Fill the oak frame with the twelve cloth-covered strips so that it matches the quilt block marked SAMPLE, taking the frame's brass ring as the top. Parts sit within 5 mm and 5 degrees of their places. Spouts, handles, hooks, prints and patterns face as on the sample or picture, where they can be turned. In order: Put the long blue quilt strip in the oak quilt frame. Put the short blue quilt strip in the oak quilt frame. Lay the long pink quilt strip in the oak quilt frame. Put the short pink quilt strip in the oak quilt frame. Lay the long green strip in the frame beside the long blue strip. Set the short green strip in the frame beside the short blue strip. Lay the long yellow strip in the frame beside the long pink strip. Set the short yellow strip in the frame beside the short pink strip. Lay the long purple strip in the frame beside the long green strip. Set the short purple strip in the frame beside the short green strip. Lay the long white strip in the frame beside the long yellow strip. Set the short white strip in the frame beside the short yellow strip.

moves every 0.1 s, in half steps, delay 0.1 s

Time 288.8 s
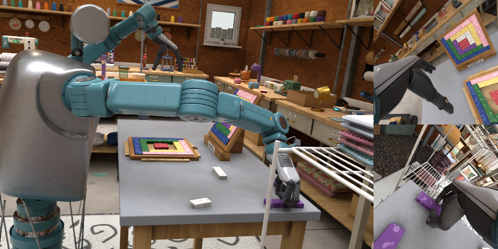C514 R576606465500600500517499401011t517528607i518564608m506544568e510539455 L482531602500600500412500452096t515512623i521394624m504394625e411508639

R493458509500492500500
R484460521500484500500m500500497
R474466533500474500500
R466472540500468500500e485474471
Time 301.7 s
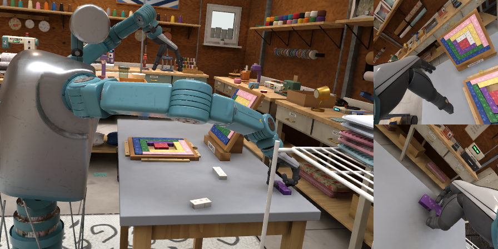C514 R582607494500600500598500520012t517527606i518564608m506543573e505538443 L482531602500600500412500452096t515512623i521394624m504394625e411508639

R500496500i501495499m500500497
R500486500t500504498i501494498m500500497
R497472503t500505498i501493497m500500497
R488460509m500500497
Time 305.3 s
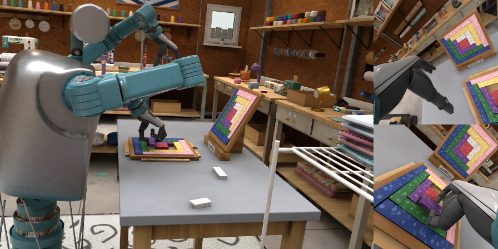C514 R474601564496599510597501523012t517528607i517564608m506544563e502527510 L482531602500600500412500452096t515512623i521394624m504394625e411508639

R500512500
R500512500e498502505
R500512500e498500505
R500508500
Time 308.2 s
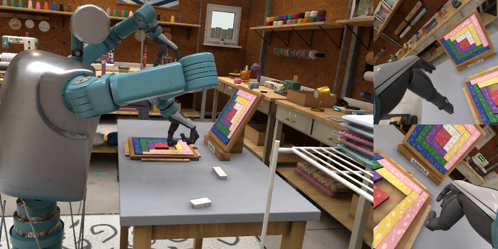C514 R505594539498600505597501522019t517523606i517571607m506543574e509524467 L482531602500600500412500452096t515512623i521394624m504394625e411508639

R578502439497502499500e481514415
R576512440495502498500
R576520440
R569524445497500499500
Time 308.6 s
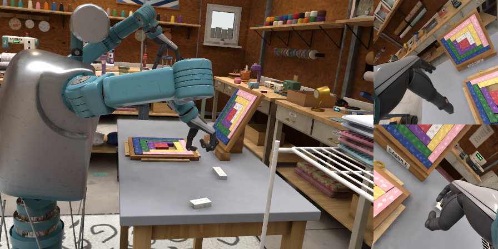C514 R521595526499600503598501522019t517523606i517571607m506543574e505527449 L482530602500600500412500452096t515512623i521394624m504394625e411508639

R560524450497500499500
R544520464
R530518476
R513512489499500498500
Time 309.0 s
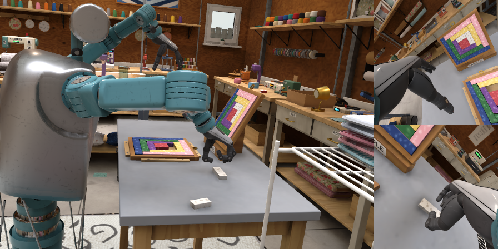C514 R534600516499600501598500522019t517523606i517571607m506543574e502533439 L482531602500600500412500452096t515512623i521394624m504394625e411508639

hold
hold
R501498502
R501502502
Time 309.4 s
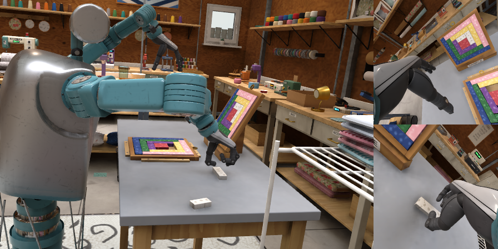C514 R536602514500600501598500522019t517523606i517571607m506543574e502534438 L482531602500600500412500452096t515512623i521394624m504394625e411508639

R500516500498502501500
R500530500
R500528500
R500522500
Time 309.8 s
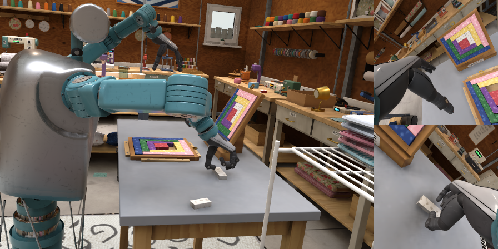C514 R536606514500600500598500521019t517523606i517571607m506543574e502535439 L482531602500600500412500452096t515512623i521394624m504394625e411508639

hold
hold
hold
Rt500505500i500495500
hold
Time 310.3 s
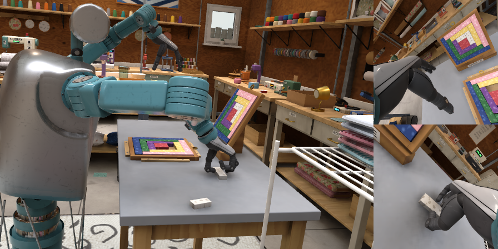C514 R536607514500600500598500521019t517523606i517571607m506543574e503536440 L482531602500600500412500452096t515512623i521394624m504394625e411508639

hold
Ri500495500
Rt500501500
Rt500499500i500499500
Rt500500499i500499499
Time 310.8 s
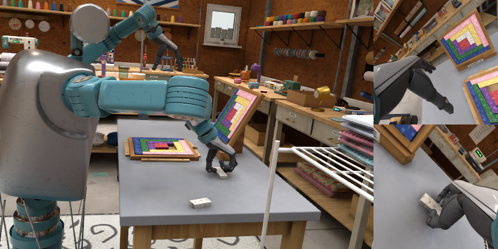C514 R536607514500600500598500521012t517527606i517565608m506543574e503536440 L482531602500600500412500452096t515512623i521394624m504394625e411508639

Rt500502499i500498498m500500497
Rt500502499
Rt501503499i501496499m500500497
R500496500t500503499i501495499m500500497
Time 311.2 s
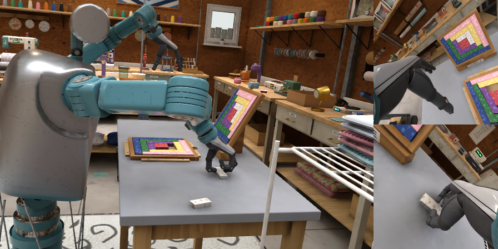C514 R536607514500600500598500521011t517528606i518565607m506543571e503536440 L482531602500600500412500452096t515512623i521394624m504394625e411508639

R500486500t500504499i501494498m500500497
R499472503500498500500t500505498i501493497m500500497
R496460506500494500500m500500497
R487458511500488500500
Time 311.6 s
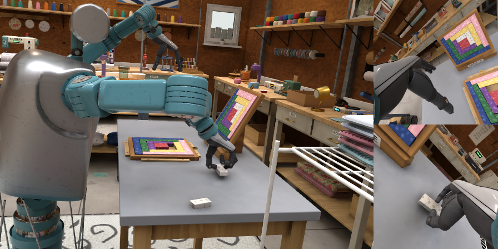C514 R536603515500600500598500522011t517528607i518565608m506543568e502535439 L482531602500600500412500452096t515512623i521394624m504394625e411508639

R478464521500480500500m500500497
R471470530500472500500e499482503
R465474537500466500500e500482504
R461482540503462501500i501493498m500501498e501490504
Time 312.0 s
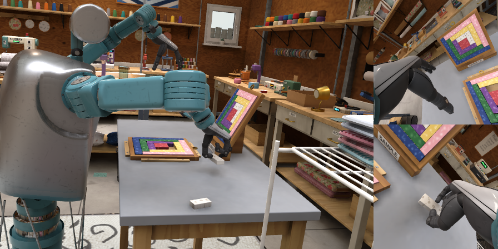C514 R531596520500600500592500538011t518528607i518565608m506543565e501532438 L482531602500600500412500452096t515512623i521394624m504394625e411508639

R460492541503462501500e503494508
R459498539500462500500e504494511
R459500539500462500500e507494514
R461500538501462502500
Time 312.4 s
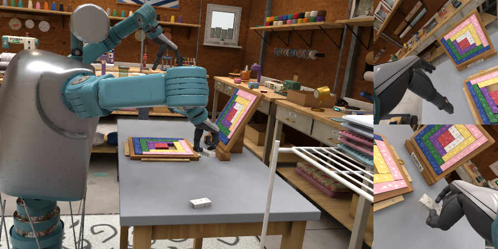C514 R522594528500600500578500563012t518528607i518564609m506544563e502530440 L482531602500600500412500452096t515512623i521394624m504394625e411508639

R461500540501462502500
R461500540501462502500
R461500540503462501500
R461500538503462501500
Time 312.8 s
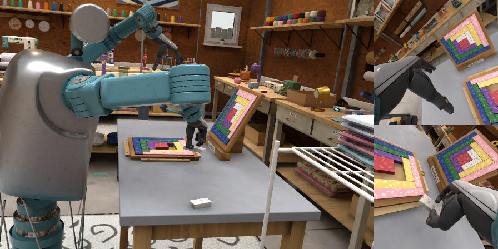C514 R514594537499600500557500582012t518528607i518564609m506544563e504529444 L482531602500600500412500452096t515512623i521394624m504394625e411508639

R459500539501464502500e511488530
R460500541501464502500e511484536
R461500540501462502500
R461500538501462502500
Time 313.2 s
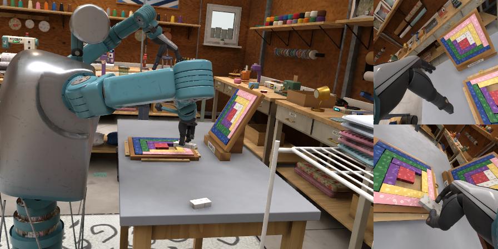C514 R505594545498600500533500595012t518528607i518564609m506544563e506527451 L482531602500600500412500452096t515512623i521394624m504394625e411508639

R461500538500462500500
R461502540500462500500
R461504540501462502500
R463512537501464502500
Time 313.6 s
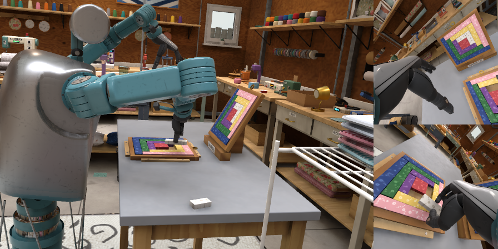C514 R497594554498600500505500600012t518528607i518564609m506544563e508526460 L482531602500600500412500452096t515512623i521394624m504394625e411508639

R466518534501468502500e508506546
R472520528501474502500e508512538
R482520520500482500500e506512528
R489516510500490500500
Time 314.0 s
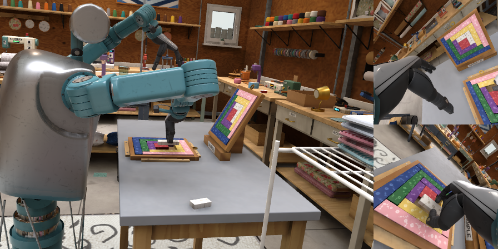C514 R490598560497600499483500599012t518528607i518564609m506544563e510527469 L482531602500600500412500452096t515512623i521394624m504394625e411508639

hold
hold
R500500500502500499500
hold
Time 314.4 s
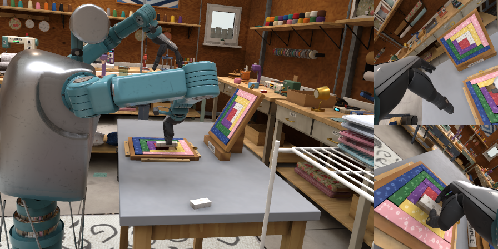C514 R489599561497600499480500598012t518528607i518564609m506544563e511529472 L482531602500600500412500452096t515512623i521394624m504394625e411508639

hold
R501506497504498505500
R503514497507498508500
R504514499505498507500
